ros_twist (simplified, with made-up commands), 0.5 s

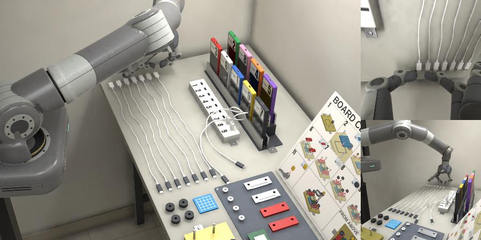R 426 588 53, -14 14 -98, -96 -27 10, 15, tips 0 -20 158, 30 124 158, 0 18 160, -30 123 158. Base. Camera 361 -1024 1251, 7 74 -67, 100 -9 1

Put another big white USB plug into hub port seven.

twist: {linear: {x: 0.009, y: -0.018, z: -0.067}, angular: {x: 0.01, y: 0.01, z: 0.00}}
gripper: {position: 0.015}
thumb: {thumb_x: 0.000, thumb_y: 0.000, thumb_z: 0.000}
index: {index_x: 0.000, index_y: 0.000, index_z: 0.000}
middle: {middle_x: 0.000, middle_y: 0.000, middle_z: 0.000}
ring: {ring_x: 0.000, ring_y: 0.000, ring_z: 0.000}
cmd_vel: {linear: {x: 0.000, y: 0.000}, angular: {z: 0.000}}
